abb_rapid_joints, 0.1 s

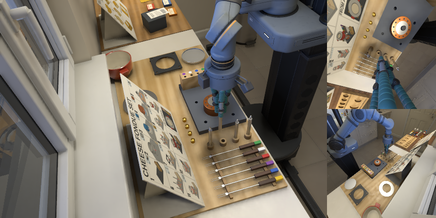R joints 6 -64 43 78 -19 69 59, 448 362 972, 0 0 -100, -34 -94 -1, 10. Torso joints 794. Base. Camera 694 929 1662, -7 -68 -73, -96 24 -13
MoveAbsJ [5.6,-64.0,43.2,77.6,-19.0,69.1,59.2], vmax, fine, tool0;
g_MoveTo 10.2;
Set_torso [794.3];
Set_base [0.0,0.0,0.0];

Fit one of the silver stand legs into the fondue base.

MoveAbsJ [10.8,-66.1,38.0,83.4,-18.8,68.7,56.2], vmax, fine, tool0;
g_MoveTo 0.1;
